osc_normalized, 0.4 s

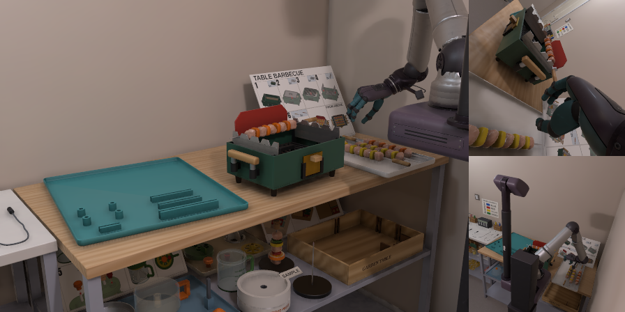R 492 -143 143, 44 18 -88, 20 94 29, 35, tips 15 22 124, 23 72 126, 6 72 125, -10 40 66, -21 39 60. Base. Camera -625 1162 520, 78 -56 -29, -58 -81 -1

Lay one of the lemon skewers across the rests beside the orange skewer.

[-0.048, -0.392, -0.301, -0.125, -0.109, 0.350, 0.27, 0.000, 0.000, 0.000, 0.000, 0.000, 0.000, 0.000, 0.000, 0.000, 0.000, 0.000, 0.000, 0.000, 0.000, 0.000, 0.000, 0.000, 0.000]
